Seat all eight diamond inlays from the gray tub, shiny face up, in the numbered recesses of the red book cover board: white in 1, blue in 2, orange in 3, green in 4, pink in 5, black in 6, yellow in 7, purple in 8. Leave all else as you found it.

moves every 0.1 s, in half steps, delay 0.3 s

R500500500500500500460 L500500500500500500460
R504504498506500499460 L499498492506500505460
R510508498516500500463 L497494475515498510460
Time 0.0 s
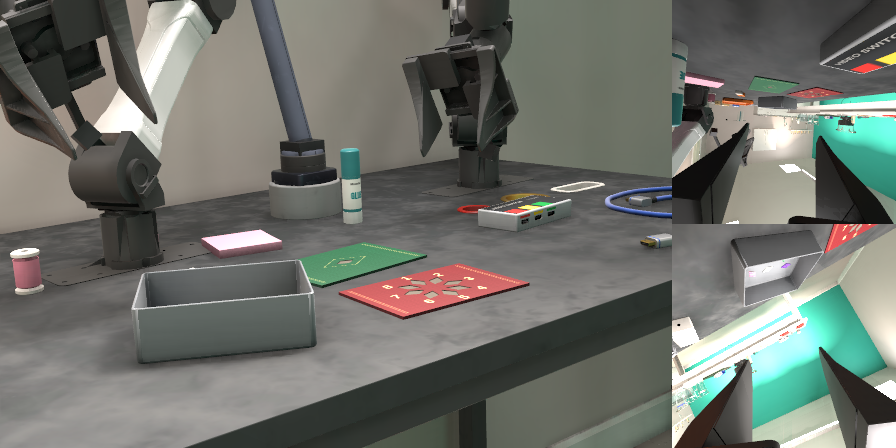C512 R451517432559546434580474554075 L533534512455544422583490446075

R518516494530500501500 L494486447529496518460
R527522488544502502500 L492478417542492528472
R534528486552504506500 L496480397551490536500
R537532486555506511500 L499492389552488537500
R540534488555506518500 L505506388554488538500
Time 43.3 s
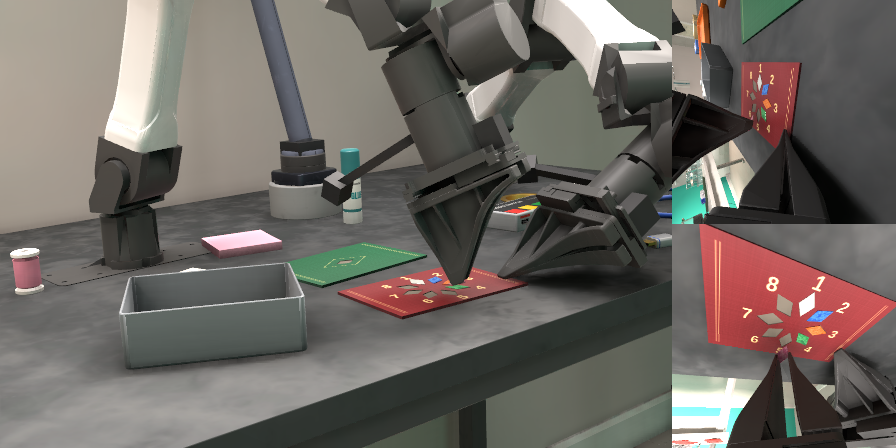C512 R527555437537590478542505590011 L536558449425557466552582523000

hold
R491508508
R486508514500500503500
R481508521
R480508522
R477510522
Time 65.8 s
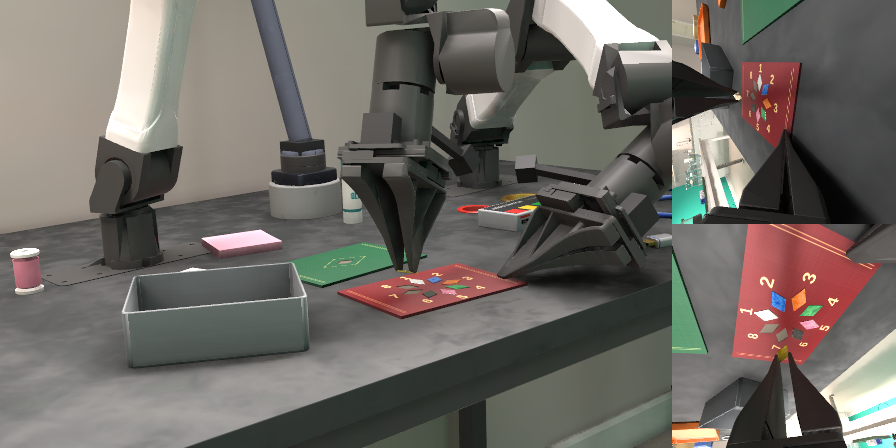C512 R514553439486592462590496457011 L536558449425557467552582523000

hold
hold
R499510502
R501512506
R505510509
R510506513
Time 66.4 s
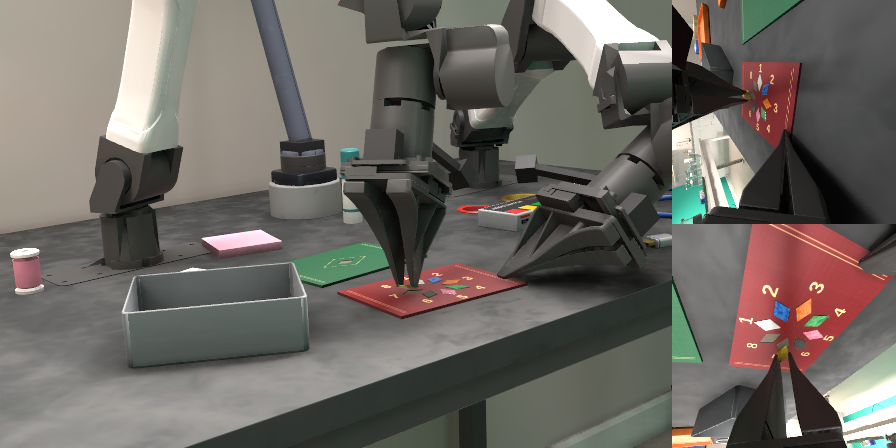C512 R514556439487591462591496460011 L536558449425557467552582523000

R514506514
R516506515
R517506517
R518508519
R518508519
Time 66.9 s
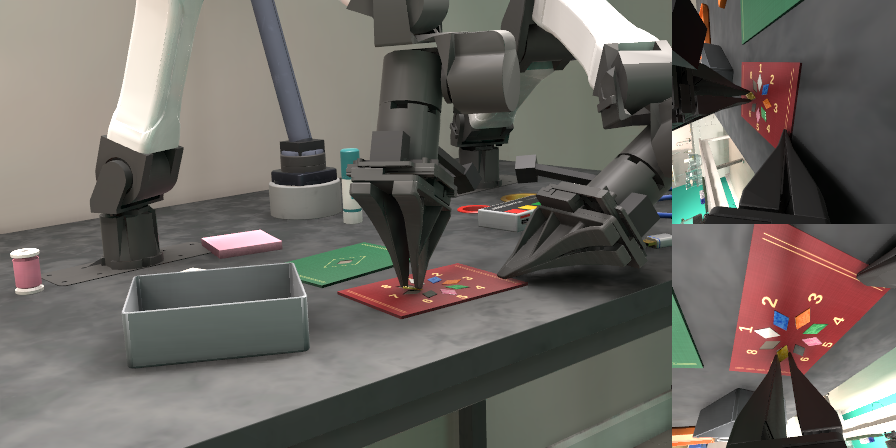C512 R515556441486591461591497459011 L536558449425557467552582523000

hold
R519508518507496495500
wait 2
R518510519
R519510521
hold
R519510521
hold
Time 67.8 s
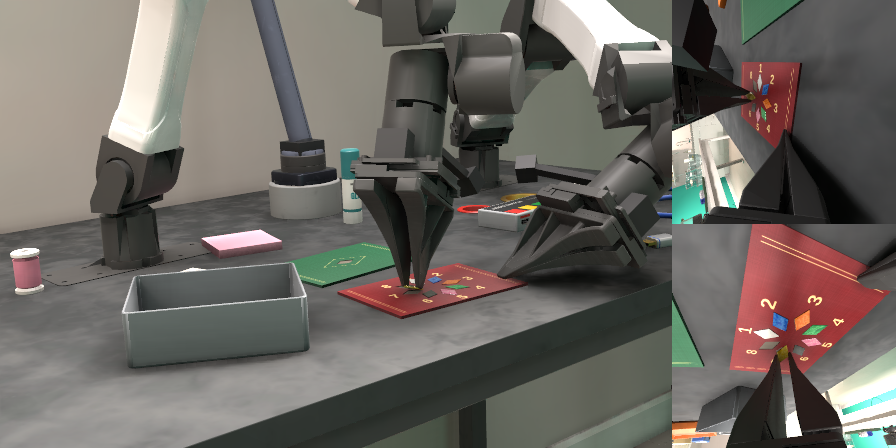C512 R516556441484590459591498459011 L536558449425557467552582523000

hold
R512506514505498497500
R507504508503500500505
R507504508
hold
R505504509502498497500
hold
R505504509
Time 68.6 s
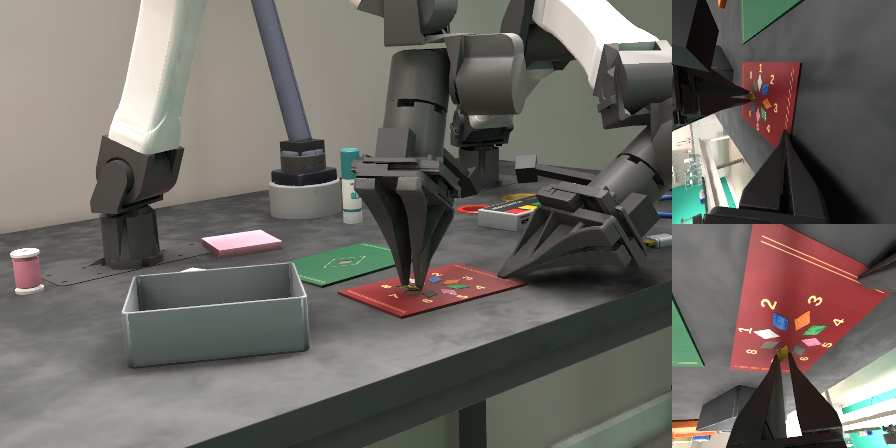C512 R515556441483589458591498459011 L536558449425557467552582523000

R504498508
R500484503504502498500
R492464494504506498500
R476440476509512495500
R454428455515520491484
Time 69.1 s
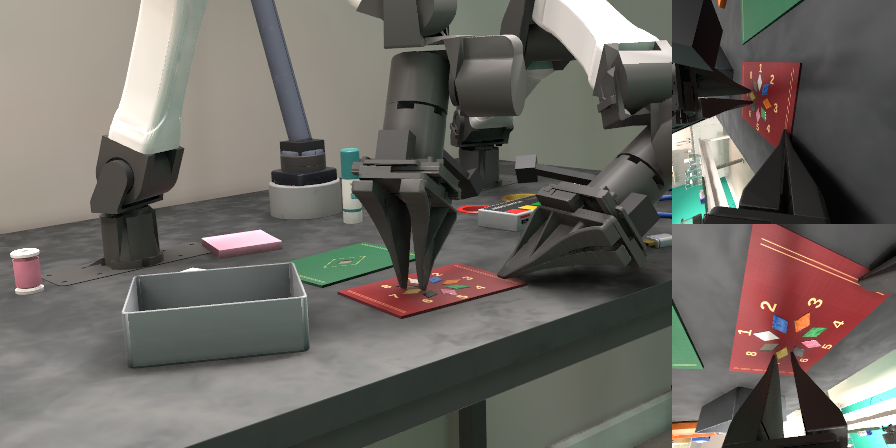C512 R516556441483589458591498459016 L536558449425557467552582523000

R431434439518526487500
R416448433520528488500
R408466429520526488500
R405478427521526486500
R405494429520526485500
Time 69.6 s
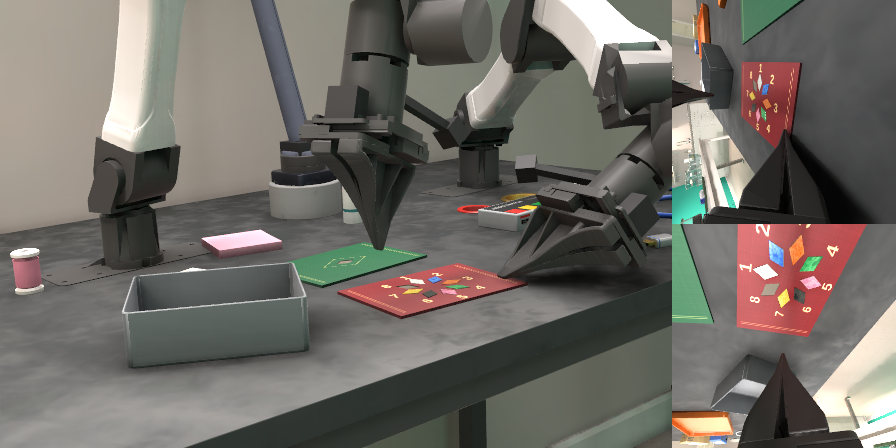C512 R505544432483594470584498446000 L536558449425557467552582523000

R413512436518526484500
R438546456517526485500
R462574477516524487500
R481574498513516490500
R492550504509510492500
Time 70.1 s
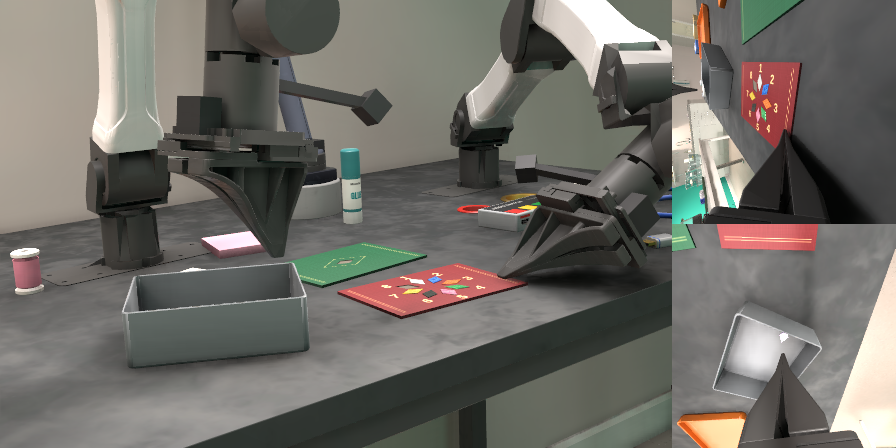C512 R484543416490599488571499429000 L536558449425557467552582523000

R498524503504506495500
hold
hold
hold
R506508502
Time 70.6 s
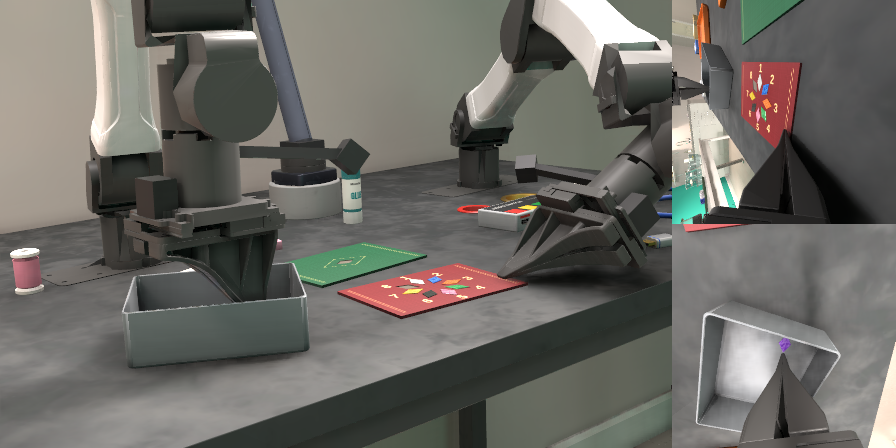C512 R481554414496600495563499422000 L536558449425557467552582523000

R512514502
R509518502
R506520502
R500516503502500501500
R498514506503500502500
R494510511
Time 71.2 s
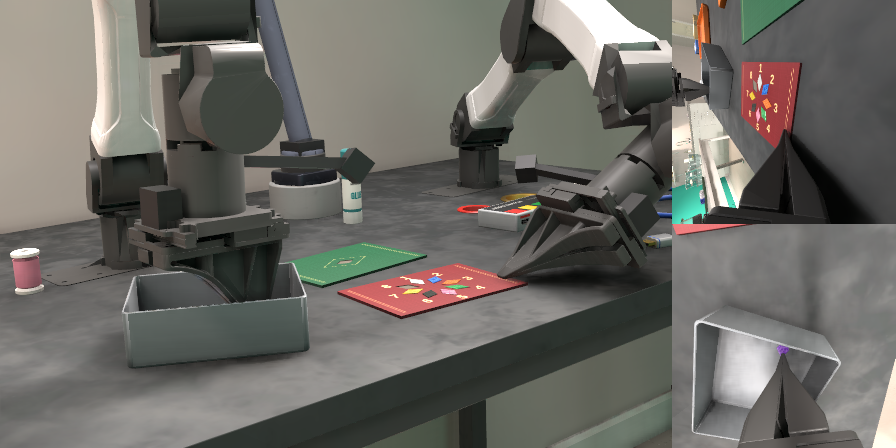C512 R482556414495600495563499422000 L536558449425557467552582523000

R490508515
R486510524
R482510529
R486508524506500502500
R490504515506500502500
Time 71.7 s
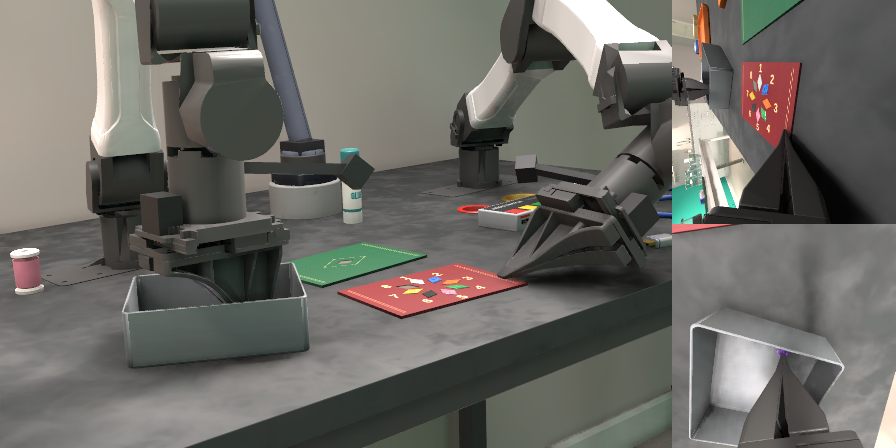C512 R482557414496600494562498422000 L536558449425557467552582523000

R495496509
R499488504503498502518
R500486497493486505500
R502490494487476507500
R502494497489478507500
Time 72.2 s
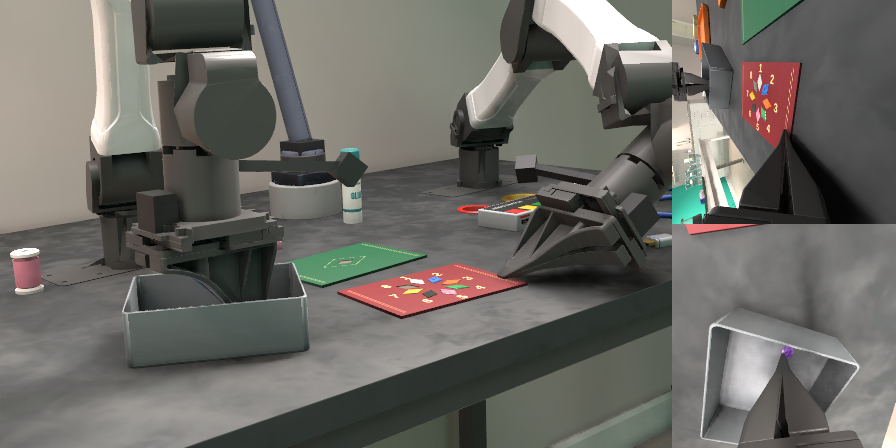C512 R481557417496600496563500422000 L536558449425557467552582523000

R501496498
hold
hold
hold
hold
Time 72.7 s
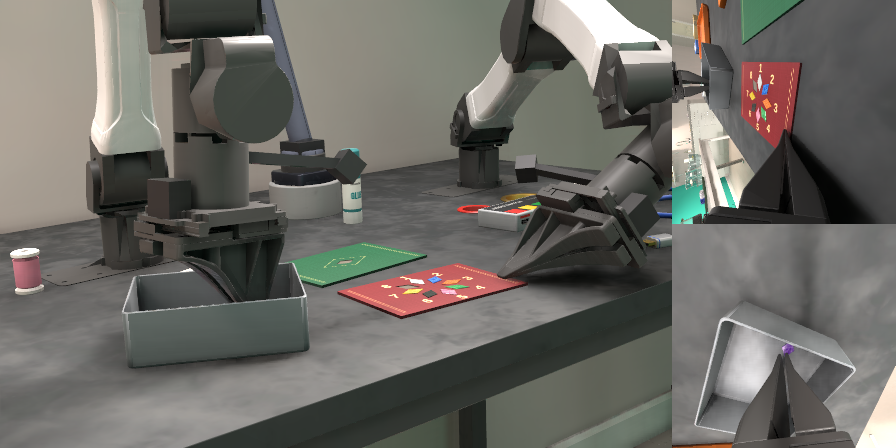C512 R481556417492599490571499430015 L536558449425557467552582523000

R505498497497498500500
R511502496
R509510495
R504518495
R501518498
R500514503502498501500
R498510503
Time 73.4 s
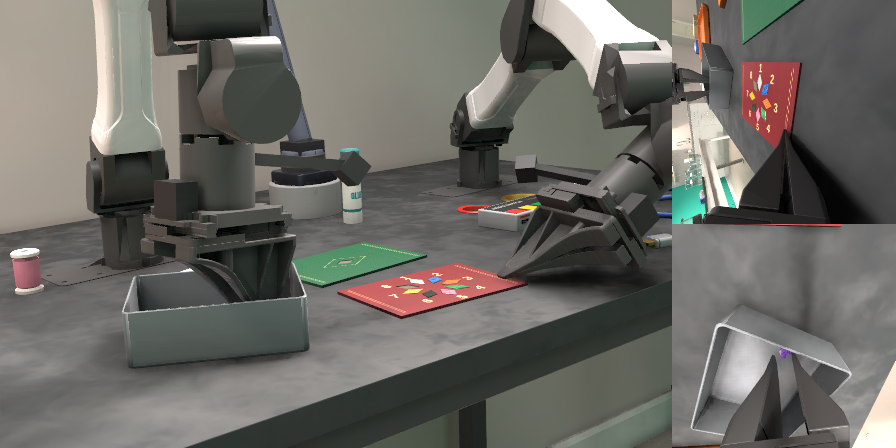C512 R482556416493599489572498431018 L536558449425557467552582523000

R499510504502498501490
hold
hold
hold
hold
hold
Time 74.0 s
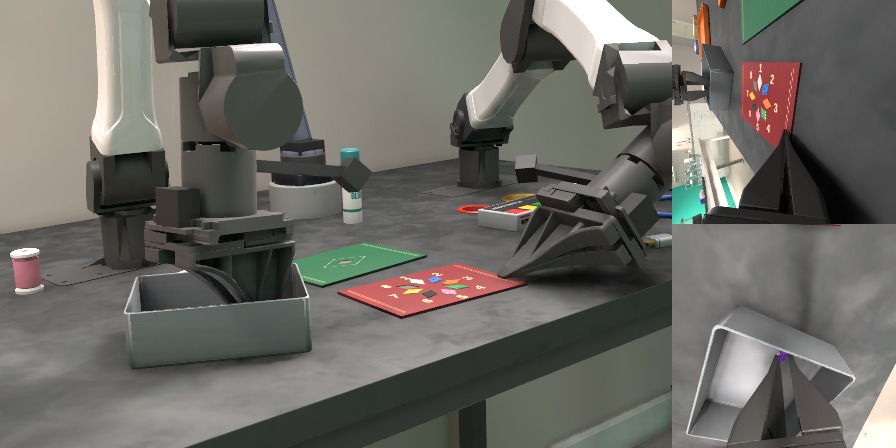C512 R482557416493599489572497431011 L536558449425557467552582523000

R498510503502500501490
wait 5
R495490503500490503500
R490470502499476504500
R489446501496448505500
R496428502492424504500
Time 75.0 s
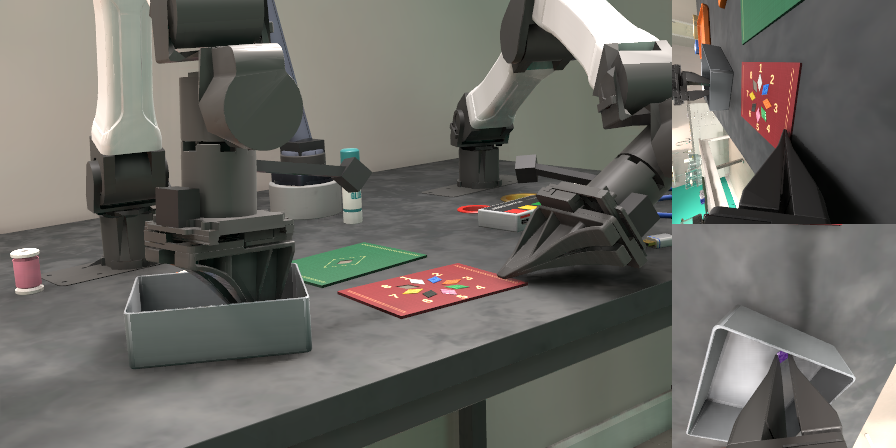C512 R482557416493599489572497431011 L536558449425557467552582523000

R510426510488410503500
R528434525486404504500
R547454540488402503500
R559472547489400501500
R567486548488400498500
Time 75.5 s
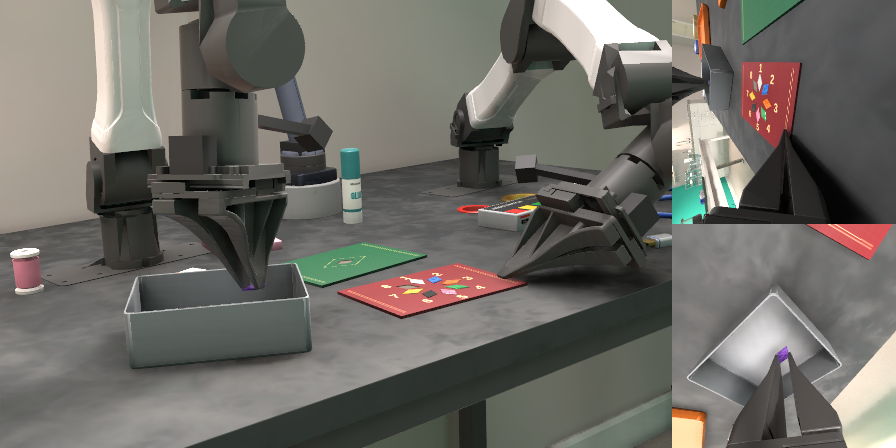C512 R481546418496599483595499469011 L536558449425557467552582523000

R568498552488400498500
R567504554490402497500
R567508557492400494500
R566512555493400492500
R566518552495400491500
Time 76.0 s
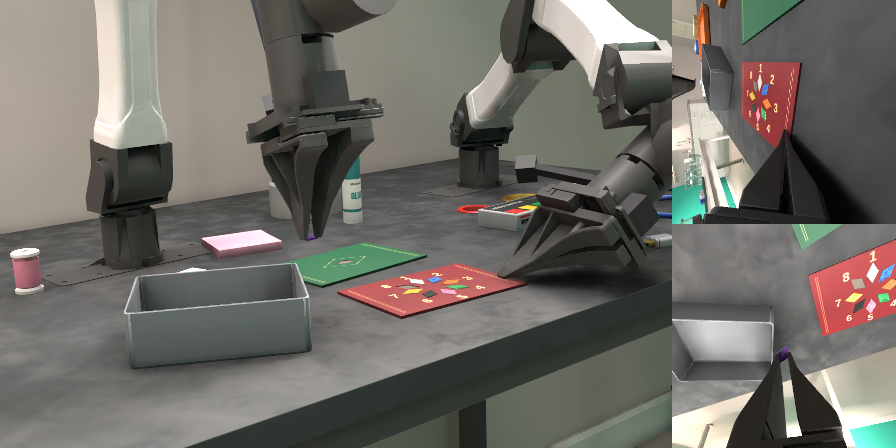C512 R495540428512597477588500548011 L536558449425557467552582523000

R562526550496400489500
R556534545498402490500
R544550538499406492500
R533558529501416493500
R518552519501440496500
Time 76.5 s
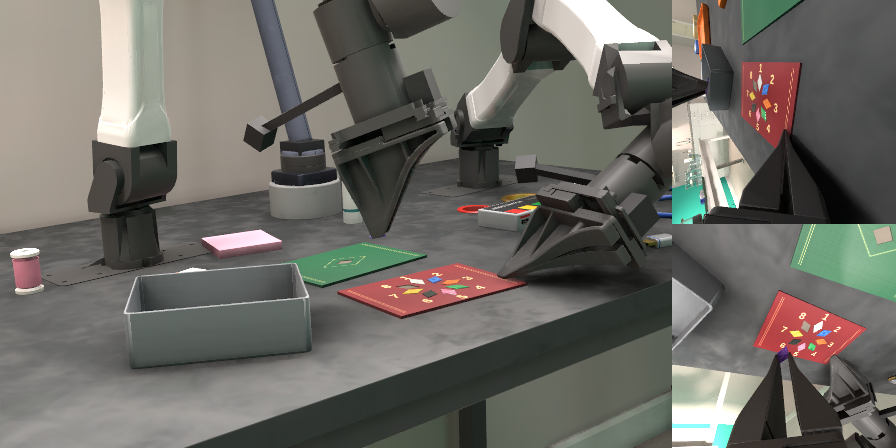C512 R510544440533594490525501597011 L536558449425557467552582523000

R510540510501462498500
R503528505501482498500
R502522507
R499514507502496501500
hold
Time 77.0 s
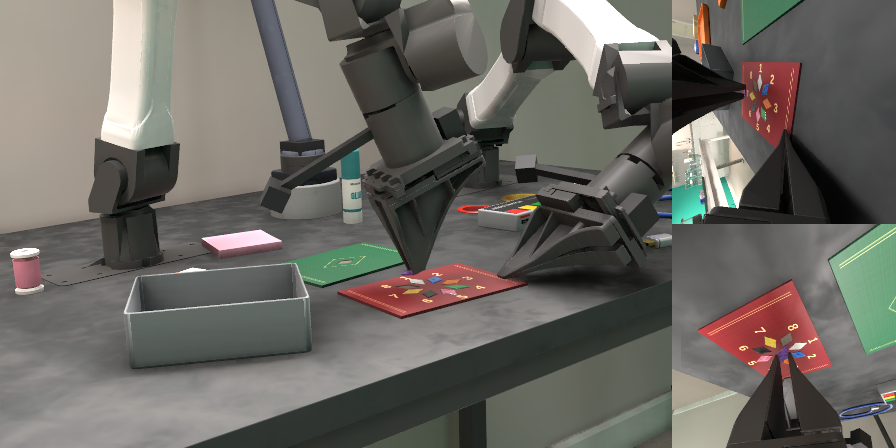C512 R517554445538592511468502595011 L536558449425557467552582523000

hold
R502504501
R500504503
R492504507
R482504506500500500500
R474506510502500501500
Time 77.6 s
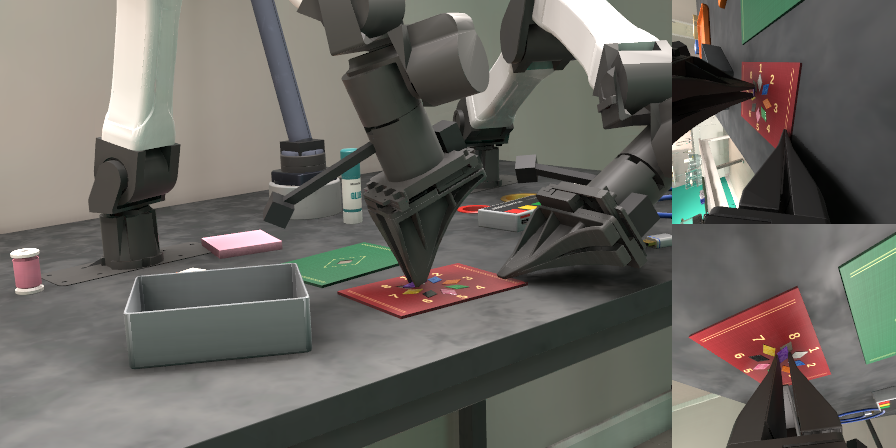C512 R517557446537592512465501594011 L536558449425557467552582523000

R471506510
R471508507
R474510507
hold
R474510507
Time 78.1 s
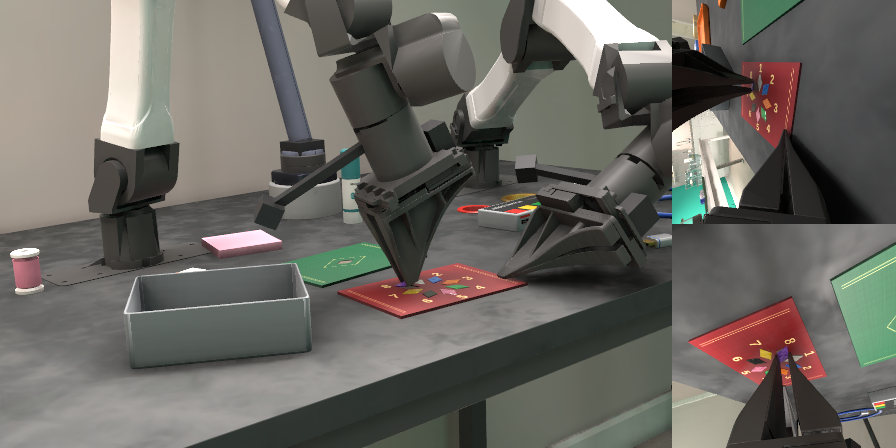C512 R515556446539591512465503594011 L536558449425557467552582523000

hold
hold
R472512506504504508500
R471512505504506508500
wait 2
R482508503502502507500
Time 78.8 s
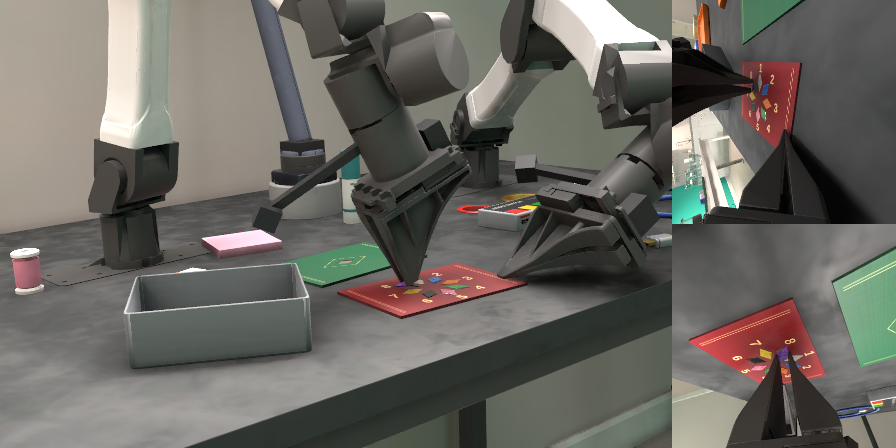C512 R515556446541590512465504594011 L536558449425557467552582523000

R489504501502500504510
R492504501500500503505
hold
hold
R493498499 L530638542
R499484502499500504500 L519604533523496475500
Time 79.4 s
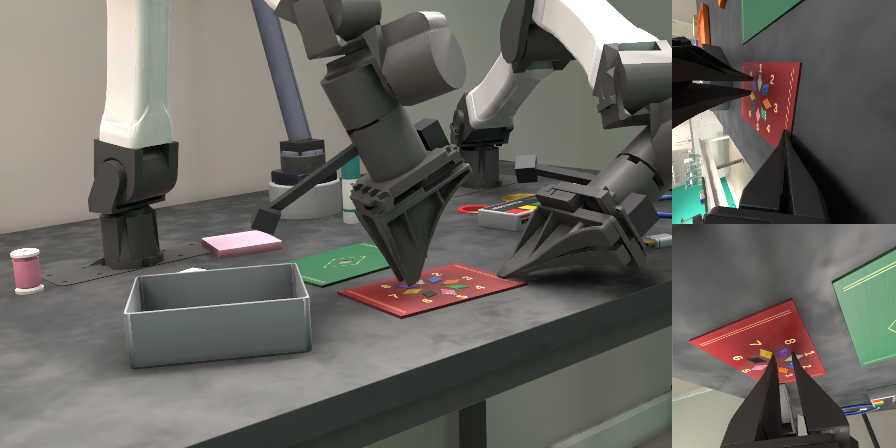C512 R515556446542590512465504594016 L536558449425557467552582523000

R503464500498498506524 L512564523514496486500
R504434495494498511500 L504528514508498493500
R496414492491498518540 L497492507503500500500
R481420479490498522535 L502466507503500500500
R465442467493498522500 L504442508501500498540
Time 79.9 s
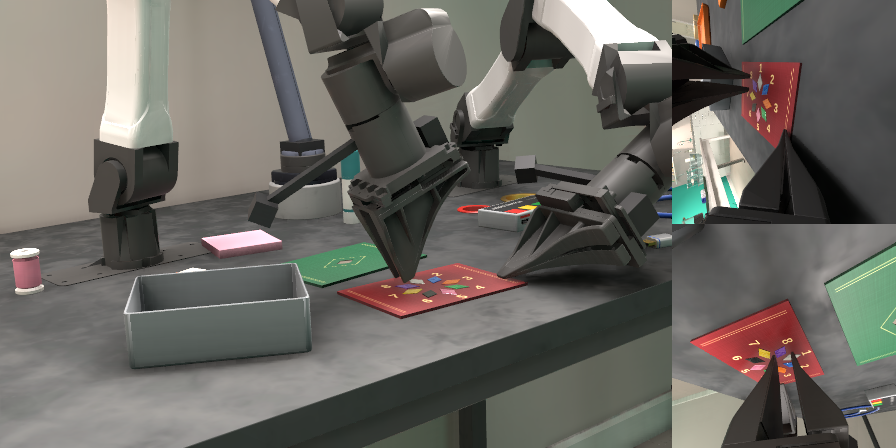C512 R515554447539591512465503594027 L536557449425556466552583523000

R464472471496498517500 L511418506
R470490473497500513500 L523402503494500498540
R483498483 L532410505493500497540
L534430509496500499526
L525456510498500499500
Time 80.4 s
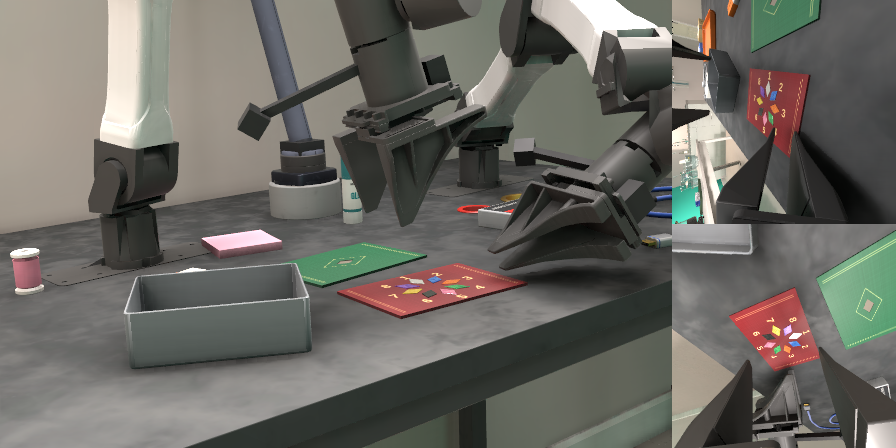C512 R510540442525597507463503593075 L536551451424556468550583525031

L517472508
L507486503
L503492502
hold
hold
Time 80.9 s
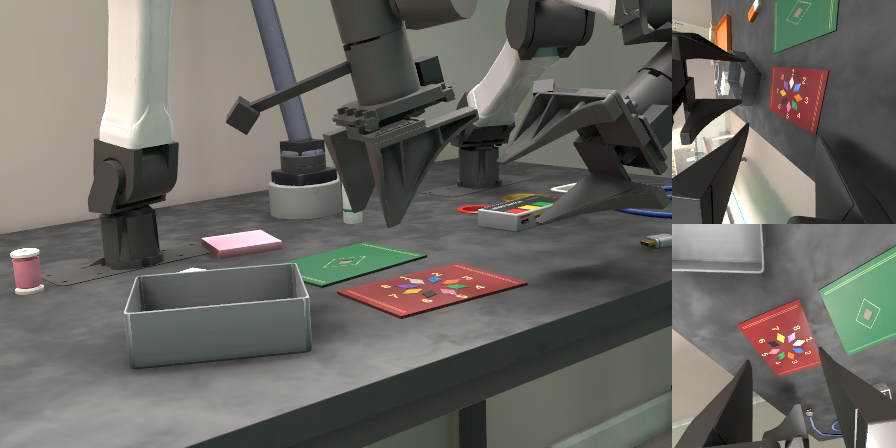C512 R508540440523597506463503593075 L542537453425556466551583523075

hold
hold
hold
hold
hold
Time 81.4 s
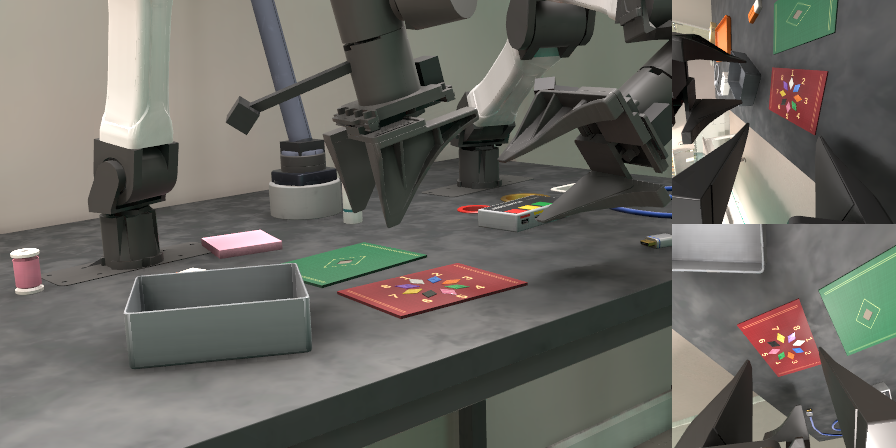C512 R508540440523597506463503593075 L543537453425556467551583524075

hold
hold
hold
hold
hold
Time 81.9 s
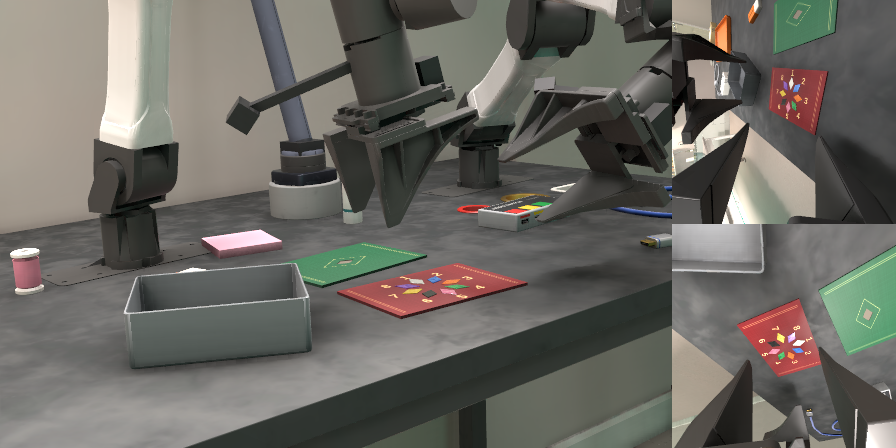C512 R508540440523597506463503593075 L543537453425557467551583524075

done
